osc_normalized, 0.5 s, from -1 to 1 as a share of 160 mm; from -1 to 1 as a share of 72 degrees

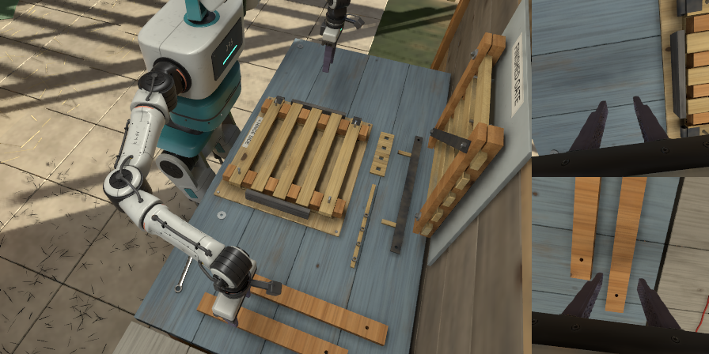R 437 -619 102, 0 0 -100, 0 -100 0, 64. L 389 329 128, 0 0 -100, 0 -100 0, 48. Base. Camera 594 -849 1023, -21 55 -81, 93 36 0

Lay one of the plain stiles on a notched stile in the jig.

[0.202, 0.003, -0.432, 0.000, 0.000, 0.000, 0.00, 0.000, 0.000, 0.000, 0.000, 0.000, 0.000, 0.25, 0.000, 0.000, 0.000]
